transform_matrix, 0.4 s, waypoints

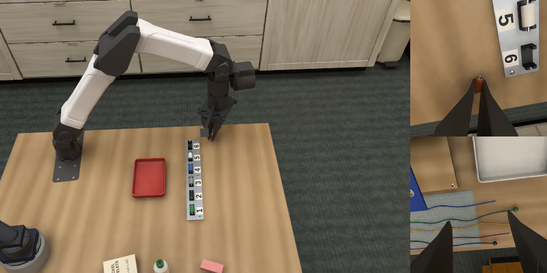R 397 -298 127, 3 -2 -100, 0 100 -2, 75. L 465 293 15, 0 1 -100, -86 51 0, 10. Camera 360 -414 822, 8 66 -75, 99 -13 -1
right matrix: -1.000 -0.005 0.025 0.397 -0.005 1.000 -0.018 -0.298 -0.025 -0.018 -1.000 0.127; gripper: 0.075
left matrix: -0.508 -0.861 0.004 0.465 -0.861 0.508 0.007 0.293 -0.008 0.000 -1.000 0.015; gripper: 0.010

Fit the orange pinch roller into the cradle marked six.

right matrix: -1.000 -0.006 0.026 0.397 -0.006 1.000 -0.018 -0.298 -0.025 -0.018 -1.000 0.127
left matrix: -0.299 -0.954 0.001 0.434 -0.954 0.299 0.008 0.286 -0.008 0.001 -1.000 0.042; gripper: 0.000
